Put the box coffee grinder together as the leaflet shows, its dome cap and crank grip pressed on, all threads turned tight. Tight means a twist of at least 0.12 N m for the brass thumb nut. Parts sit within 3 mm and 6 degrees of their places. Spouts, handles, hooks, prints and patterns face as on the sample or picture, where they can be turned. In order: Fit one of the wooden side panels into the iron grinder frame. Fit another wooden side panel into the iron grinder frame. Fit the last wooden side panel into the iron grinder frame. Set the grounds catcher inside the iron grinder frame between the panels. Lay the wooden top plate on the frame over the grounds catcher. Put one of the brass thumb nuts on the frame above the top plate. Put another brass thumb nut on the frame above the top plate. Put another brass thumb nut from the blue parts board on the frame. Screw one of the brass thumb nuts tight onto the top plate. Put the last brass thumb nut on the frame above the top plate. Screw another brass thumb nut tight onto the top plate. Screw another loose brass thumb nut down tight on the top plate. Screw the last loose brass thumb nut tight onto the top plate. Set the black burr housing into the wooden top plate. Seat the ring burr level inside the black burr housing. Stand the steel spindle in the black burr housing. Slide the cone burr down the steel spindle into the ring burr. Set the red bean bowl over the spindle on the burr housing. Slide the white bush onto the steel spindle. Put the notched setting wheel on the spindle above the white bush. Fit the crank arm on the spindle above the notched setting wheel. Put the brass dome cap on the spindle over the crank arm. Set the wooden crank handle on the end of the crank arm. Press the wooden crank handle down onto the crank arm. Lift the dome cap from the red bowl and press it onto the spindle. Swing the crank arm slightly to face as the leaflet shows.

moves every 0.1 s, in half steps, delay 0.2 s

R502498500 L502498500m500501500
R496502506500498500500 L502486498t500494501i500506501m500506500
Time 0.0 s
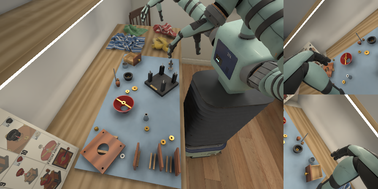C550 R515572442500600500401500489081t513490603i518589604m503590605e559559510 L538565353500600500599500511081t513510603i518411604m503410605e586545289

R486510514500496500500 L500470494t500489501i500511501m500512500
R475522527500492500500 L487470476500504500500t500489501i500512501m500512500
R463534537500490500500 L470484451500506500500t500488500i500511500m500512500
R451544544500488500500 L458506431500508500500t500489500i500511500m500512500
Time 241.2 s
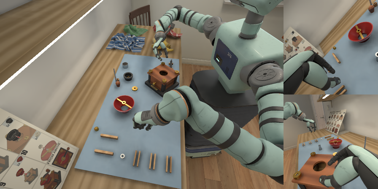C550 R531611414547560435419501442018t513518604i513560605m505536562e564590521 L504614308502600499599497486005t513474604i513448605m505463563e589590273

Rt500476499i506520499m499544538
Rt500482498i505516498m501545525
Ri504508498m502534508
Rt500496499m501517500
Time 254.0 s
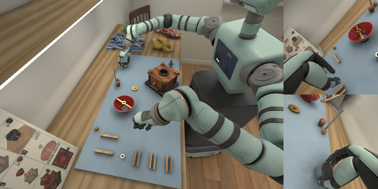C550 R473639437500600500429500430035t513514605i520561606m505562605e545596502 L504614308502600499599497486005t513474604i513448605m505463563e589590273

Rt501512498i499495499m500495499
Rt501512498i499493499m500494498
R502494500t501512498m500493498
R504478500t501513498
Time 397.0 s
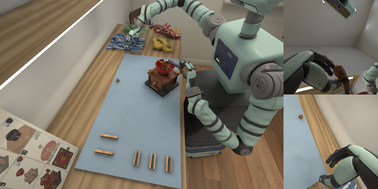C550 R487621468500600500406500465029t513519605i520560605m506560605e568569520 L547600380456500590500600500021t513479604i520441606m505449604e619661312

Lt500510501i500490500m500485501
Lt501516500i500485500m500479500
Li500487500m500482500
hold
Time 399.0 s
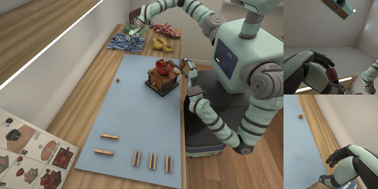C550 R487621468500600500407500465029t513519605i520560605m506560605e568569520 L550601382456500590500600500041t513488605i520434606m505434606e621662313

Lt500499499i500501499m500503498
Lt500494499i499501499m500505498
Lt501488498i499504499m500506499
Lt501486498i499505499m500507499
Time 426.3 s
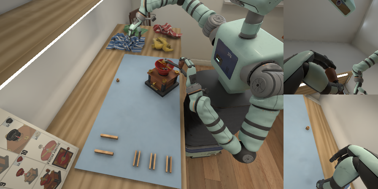C550 R490607460503600501413503451031t513510605i513571605m505537563e566566519 L548599382460508591507600494035t513487604i520442605m504437606e614656302

R526466439500464490500t500504499i500495499m500500498
R526468439500464490500t501500500i500497500m500500499
R526472439498464492500t500503500i500495500m500500501 Lm501507499
R526474439498466492500t500499500i500500501m500500501
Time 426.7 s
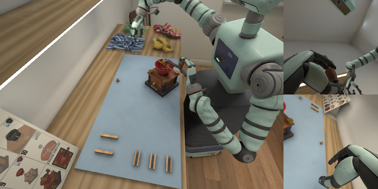C550 R495599447509600503431509429019t513518604i513563605m505537562e561562513 L548599382460508591507600494035t513487604i520442605m504437606e615656302

R526476439498466490500t500505499i501495499m500500499
R526478439496464490500t500502500i500498500m500501500 Lm500507498
R526478439496464490500t500503500i500496499m500500499
R528480439496466490500t500498500i500501500m500500501
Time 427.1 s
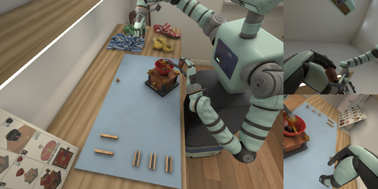C550 R500595435514599505450511414017t513519604i513560605m505537562e554561506 L548599382460508591507600494035t513487604i520442605m505437606e615656302

R528482439496466490500t500499500i500501500
R526482439496464490500
R526484439494464490500
R526486439494466490500
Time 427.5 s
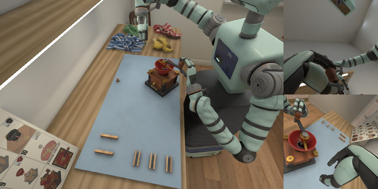C550 R506590420521598507479511403015t513520604i513559605m505537562e546561496 L548599382460508591507600494035t513487604i520442605m505437606e615656302

R526488439494466490500e466528437
R528492439492466490500e460556431
R526498439492466490500e459570419
R526506441492466488500e467574413
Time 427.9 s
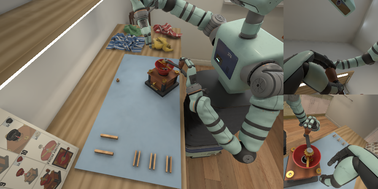C550 R511588408525596509504508400015t513520604i513559605m505537562e539564483 L548599382460508591507600494035t513487604i520442605m505437606e615656302

R528522447494470490500e477578419
R527548465494478492500e488578450
R526564485496488496500e496570486
R524556499
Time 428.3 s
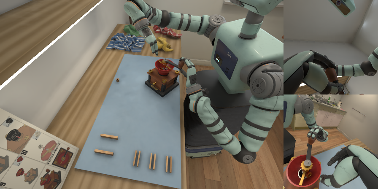C550 R517592393531595510531500405015t513520604i513559605m505537562e532580466 L548599381460508591507600494035t513487604i520442605m505437606e614656302

R522542505
R518530507
R514522506
hold
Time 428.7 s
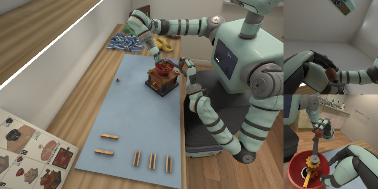C550 R522603393532594510534499406015t513520604i513559605m505537562e532592466 L548599382460508591507600494035t513487604i520442605m505437606e614656302

R502500502
hold
hold
hold
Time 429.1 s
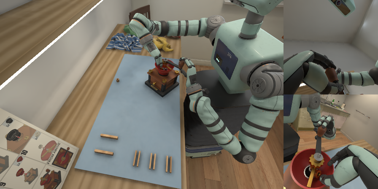C550 R523606393532594510534499406015t513520604i513559605m505537562e532595467 L548599382460508591507600494035t513487604i520442605m505437606e614656302

hold
R502498504
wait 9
Li499505498
hold
hold
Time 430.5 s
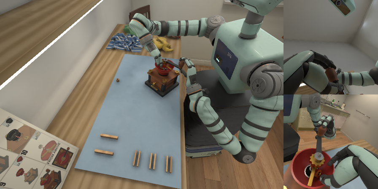C550 R523606394532594510534499406015t513520604i513559605m505537562e532595468 L548599382460508591507600494035t513487604i520442605m505437606e614656302

Li499505499
hold
hold
hold
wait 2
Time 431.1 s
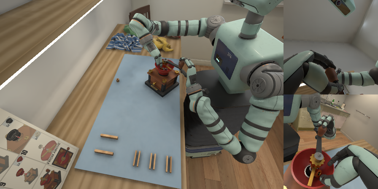C550 R523606394532594510534499406015t513520604i513559605m505537562e532595468 L548599382460508591507600494035t513487604i520442605m505437606e614656302

hold
hold
hold
Lt500487499
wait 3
Lt501486498
hold
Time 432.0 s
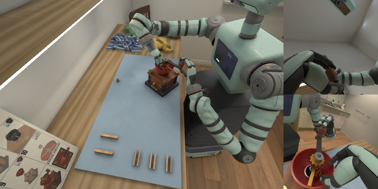C550 R523606394532594510534499406015t513520604i513559605m505537562e532595468 L548599382460508591507600494035t513487605i520443605m505437606e614656302

hold
hold
Lt500486498
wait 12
Lt499487498
hold
hold
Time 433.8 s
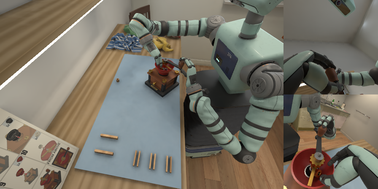C550 R523606394532594510534499406015t513520604i513559605m505537562e532595468 L548599382460508591507600494035t513487605i520443605m505437606e614656302

hold
Lt500487498
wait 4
Lt501487498
hold
hold
hold
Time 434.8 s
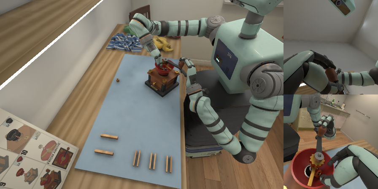C550 R523606394532594510534499406015t513520604i513559605m505537562e532595468 L548599382460508591507600494035t512487605i520443605m505437606e614656302

R504498502 Lt500487498
R506502502t500504500i500497500m500500499
R506506504500500498500t500500501i499500500m499500500
R506506504t500501500i500499500m499500500
